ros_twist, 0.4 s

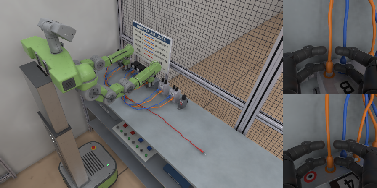R 664 -60 43, -3 39 -92, 4 92 39, 13, tips 18 -16 130, 18 14 130, -18 15 129, -18 -16 130. L 665 261 42, -4 39 -92, -1 92 39, 13, tips 18 16 130, 18 -14 130, -18 -16 130, -18 15 130. Base. Camera -296 -1075 1217, 49 55 -68, 75 -66 1

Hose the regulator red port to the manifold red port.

right_twist: {linear: {x: -0.051, y: -0.073, z: 0.080}, angular: {x: -0.09, y: 0.00, z: -0.49}}
right_gripper: {position: 0.022}
right_thumb: {thumb_x: 0.000, thumb_y: 0.001, thumb_z: 0.000}
right_index: {index_x: 0.000, index_y: -0.002, index_z: 0.001}
right_middle: {middle_x: 0.000, middle_y: 0.001, middle_z: 0.001}
right_ring: {ring_x: 0.000, ring_y: 0.001, ring_z: 0.002}
left_twist: {linear: {x: -0.053, y: -0.059, z: 0.082}, angular: {x: -0.08, y: -0.02, z: 0.53}}
left_gripper: {position: 0.022}
left_thumb: {thumb_x: 0.000, thumb_y: -0.003, thumb_z: 0.000}
left_index: {index_x: 0.000, index_y: 0.002, index_z: -0.002}
left_middle: {middle_x: 0.000, middle_y: 0.000, middle_z: -0.002}
left_ring: {ring_x: 0.000, ring_y: -0.001, ring_z: -0.001}
cmd_vel: {linear: {x: 0.000, y: 0.000}, angular: {z: 0.000}}
